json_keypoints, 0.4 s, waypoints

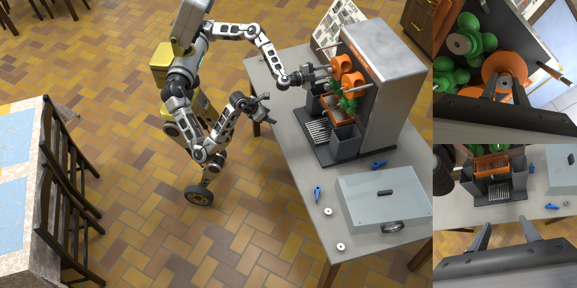R 480 -214 337, 54 36 -76, 56 -83 0, 60. L 692 48 386, 88 48 0, -24 44 87, 30. Base. Camera 669 -1230 1538, -25 55 -80, 96 26 -12
{"right": {"points": [415.8, -257.6, 428.2, 457.7, -181.1, 336.6, 502.5, -247.5, 336.6]}, "left": {"points": [586.5, -9.8, 385.6, 685.5, 59.2, 407.3, 697.6, 37.1, 363.7]}, "base": [0.0, 0.0, 0.000]}

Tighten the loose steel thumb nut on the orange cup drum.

{"right": {"points": [416.0, -257.3, 428.2, 457.8, -180.7, 336.6, 502.6, -247.1, 336.6]}, "left": {"points": [587.0, -10.0, 385.9, 689.8, 51.9, 395.0, 693.2, 45.9, 375.9]}}
